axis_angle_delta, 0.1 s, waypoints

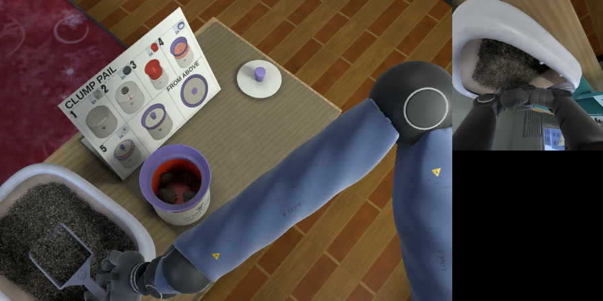R 713 117 182, 48 47 -74, -73 68 -4, 0, tips 0 -1 164, 15 -22 121, -15 33 179. Base. Camera 444 -28 1173, 30 -26 -92, -65 -76 0

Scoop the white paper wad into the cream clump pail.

position: -0.4 1.1 0.2; rotation: 0.35 -0.93 0.07 0.3; thumb: 0.0 0.4 -0.2; index: 0.0 0.0 0.1; middle: 0.0 -1.7 -0.5
base: 0.0 0.0 0.0
